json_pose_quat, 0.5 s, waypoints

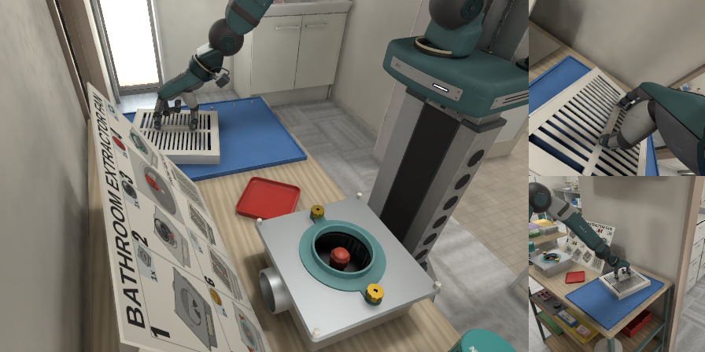R 681 -176 56, 6 2 -100, 94 -34 5, 41, tips 15 12 125, 16 92 127, 6 44 64. Base. Camera 837 544 496, -38 -67 -64, -89 45 5
{"arm": {"position": [0.681, -0.176, 0.056], "rotation": [0.007, 0.820, 0.572, 0.029], "gripper": 0.041, "thumb": [0.015, 0.012, 0.125], "index": [0.016, 0.092, 0.127], "middle": [0.006, 0.044, 0.064]}, "base": [0.000, 0.000, 0.000]}

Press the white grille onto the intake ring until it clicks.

{"arm": {"position": [0.673, -0.181, 0.056], "rotation": [-0.031, 0.884, 0.448, 0.132], "gripper": 0.026, "thumb": [0.016, 0.028, 0.123], "index": [0.016, 0.077, 0.127], "middle": [0.006, 0.045, 0.063]}}
